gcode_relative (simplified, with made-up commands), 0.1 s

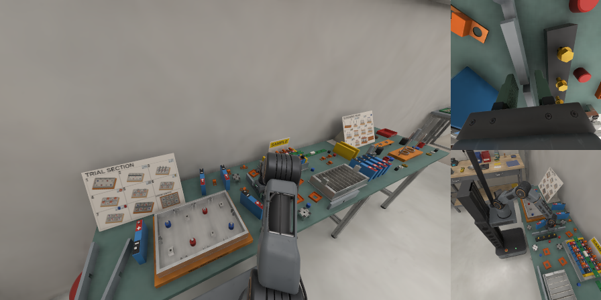R 483 -288 44, 0 -1 -100, 0 -100 1, 32. Base. Head -22 34. Camera 22 133 748, 77 -31 -56, -38 -93 0

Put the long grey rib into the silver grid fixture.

G91 G1 X0.0 Y-0.1 Z0.6 A0.0 B0.0 C0.0 S0.3
